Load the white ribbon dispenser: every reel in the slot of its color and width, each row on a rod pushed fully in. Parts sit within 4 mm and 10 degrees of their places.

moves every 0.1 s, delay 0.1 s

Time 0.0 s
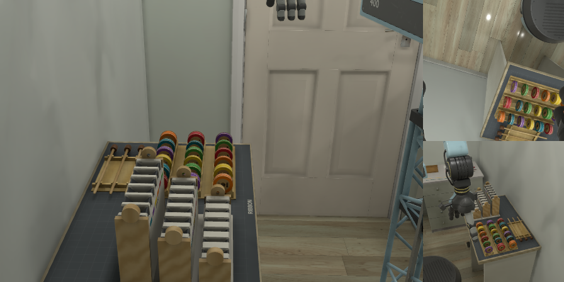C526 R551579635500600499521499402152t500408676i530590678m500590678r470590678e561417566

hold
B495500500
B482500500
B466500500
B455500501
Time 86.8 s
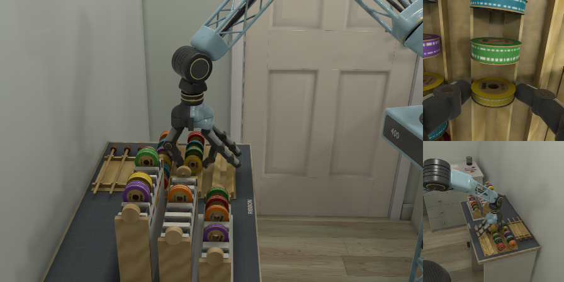C526 R487670564500600500600500496047t500463676i530623658m500534678r470621660e571530601

R500499499t500514497i500492506m500479494r500492506
R500493499i500492506m500479494r500492506
R500484499t500513497i500492506m500481495r500492506
R501470499t500512497i500492505m500482495r500492505e513486499
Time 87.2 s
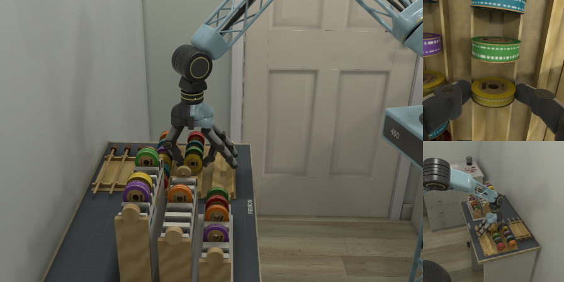C526 R487668564500600500600500496046t500464675i530614666m500533677r470613667e572530601

R503460496t500511498i500492505m500483496e518480497
R510461482500500502500i500492505m500484496r500497502e519473490
R519470467500500504500t500510498i500492505r500495503
R525479457500500505500i500492504m500485497
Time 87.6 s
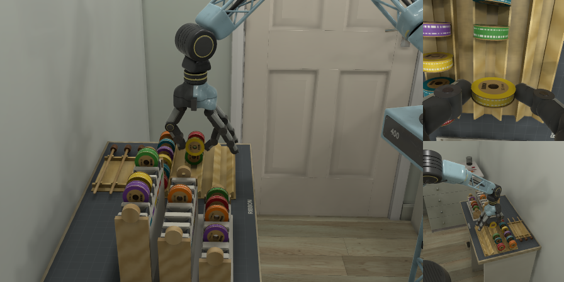C526 R490653559498600500600502496046t500464676i530604672m500533678r470606671e578521599

R527485454500500506500i500494503r500498501
R527489453500499506500i500496502r500499501
R527489452500499506500t500509498i500496502m500486496r500499500e511471472
R526489451499500506500i500497501r500499500e510473470
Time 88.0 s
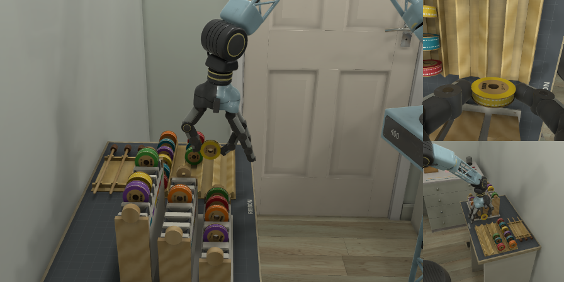C526 R500648543490599501599510496046t500464676i530597675m500533678r470603673e585506588

R524490451499500506500t500508498m500488497r500501499e507474466
R518492448500500506500r500498501e501477462
R511495447500500505500r500496502e494482460
R505498447500499505500r500496502e489487460
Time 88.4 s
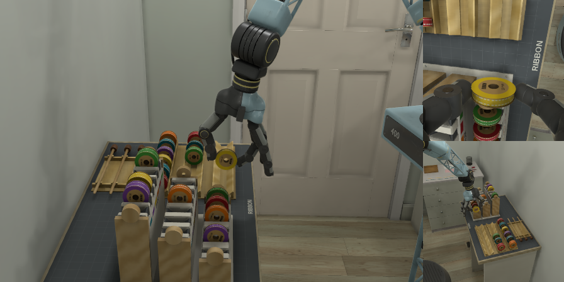C526 R510643519479598502598521496046t500464676i530594676m500533678r470601674e587494573

R501499447499499506500e485494467
R499499447499500506500e482498470
R499499447500500506500m500487497r500498501e481499468
R498499447500500506500
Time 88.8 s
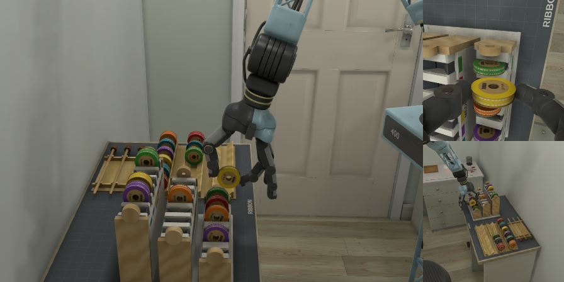C526 R510643497471596502596529496046t500464676i530594676m500533678r470598675e581491557

R499500447500500506500
R497506457500500505500
R493515470
R492519484499499502500e474517493
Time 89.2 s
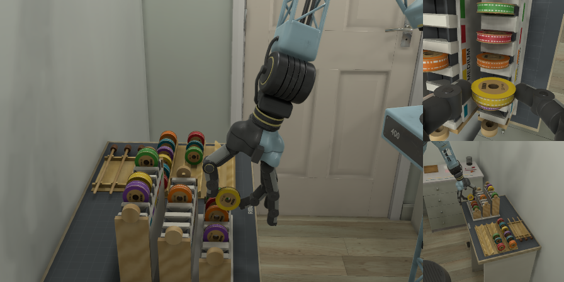C526 R509644477464593502593536496046t500464676i530594676m500533678r470597676e573492542

R492517495
R496510500
R499504501500500500500
R500500500
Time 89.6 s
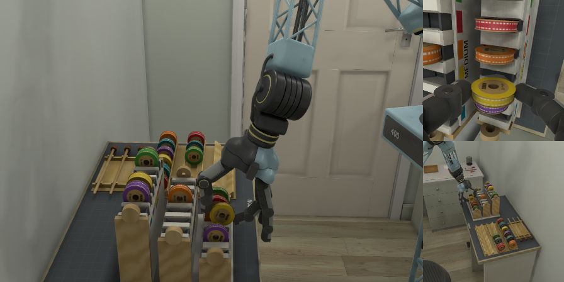C526 R506650474463593501593537496046t500464676i530594676m500533678r470597676e564497541

hold
hold
hold
R499504501
R498508502
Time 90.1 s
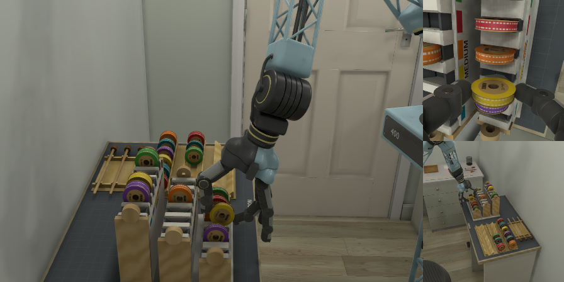C526 R506650474463593502593537496046t500464676i530594676m500533678r470597676e564497540

R496512501
R495512500
R495511500
R496509501t500506499m500491498
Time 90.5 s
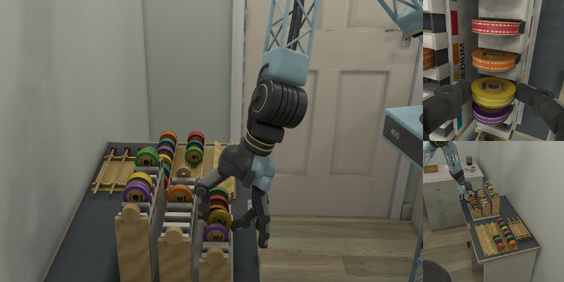C526 R504655475463593502593537496046t500464676i530594676m500533678r470597676e560501540

R498505500t500502500m500497500
R499503500t500499500m500501500
hold
Rt500499500
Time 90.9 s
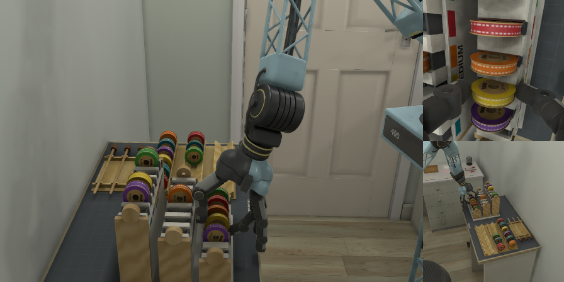C526 R504657475463593502593537496049t500463676i530594676m500535678r470597676e558503540

Rt500499500m500501500
Rt500498500m500502500
R500499500t500498500m500502500
R502493500t500498500
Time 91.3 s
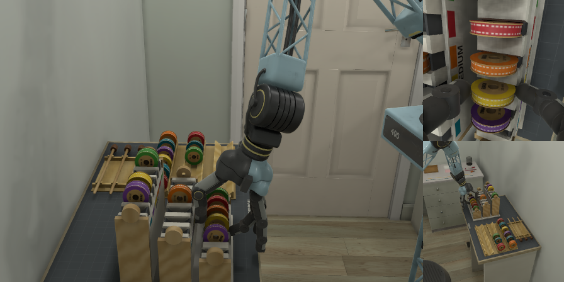C526 R504657475463593502593537496052t500461676i530594676m500536678r470597676e558503540

R506486501t500499500e513490503
R511476508500500499500i500511494r500510494e525481507
R513471519t500499500i500517491m500502500r500516490e536474511
R510478535500500497500i500517491r500520487e535479519
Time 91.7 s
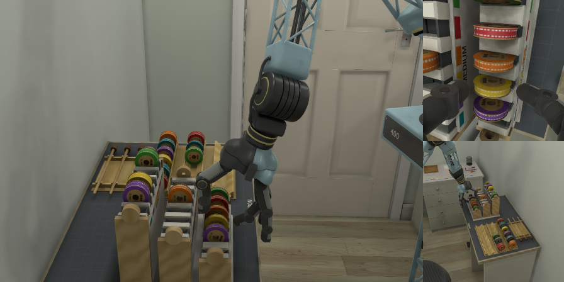C526 R506652476463593502593537496054t500460676i530596675m500537678r470599675e564498542

R504492548500500495500i500515490r500516489e527490528
R500500555500500493500t500499500i500514490r500512491e521497534
R501501556500500493500i500511491r500507494e519500537
R502500555500500494500r500505496e519503539
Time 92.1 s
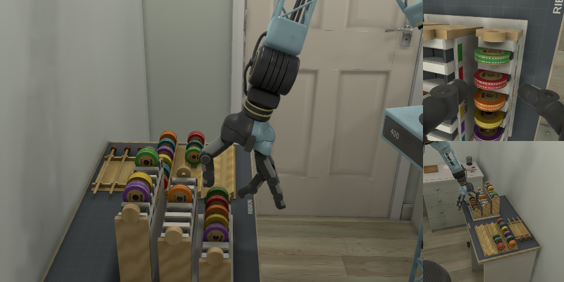C526 R509646497470595502595530496056t500459676i530620661m500539678r470621660e576492552

R501501556500500494500i500502498e518506540
R498502556500501494500e516510541
R494503555500501494500i500503497
R488504554500500494500i500505496
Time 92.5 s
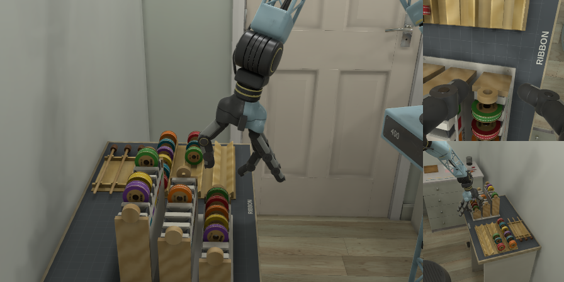C526 R509647520479598501598521496056t500459676i530621660m500539678r470625657e584495569

R484506552500500494500
R481507551500500495500
R480507551500500495500e499526535
R479506551500500494500e497528533
